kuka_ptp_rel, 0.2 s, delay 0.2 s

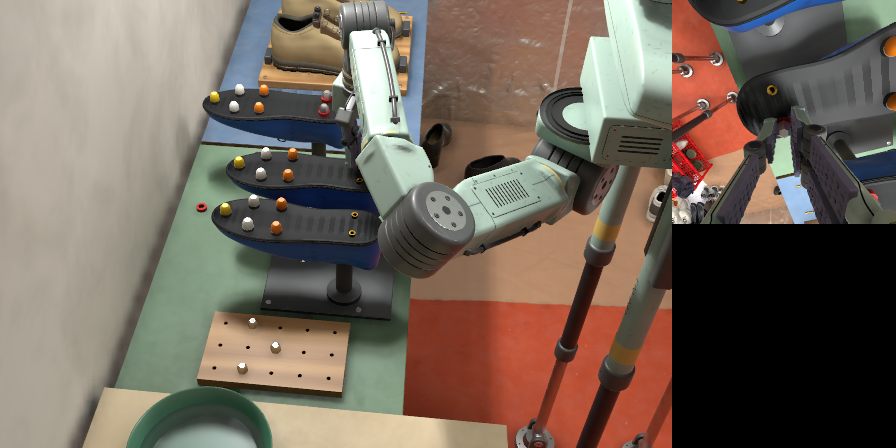R joints -56 105 65 127 -118 -100 30, 556 -67 959, 0 0 -100, 96 -28 0, 14. Torso joints 599. Base. Camera 467 1027 1869, 9 -71 -70, -99 -12 0

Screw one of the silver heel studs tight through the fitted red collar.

PTP_REL {A1 0.37, A2 0.01, A3 0.27, A4 -0.12, A5 0.17, A6 0.00, A7 22.88}
GRIP(0.5)
SET_torso({t1 1.0})
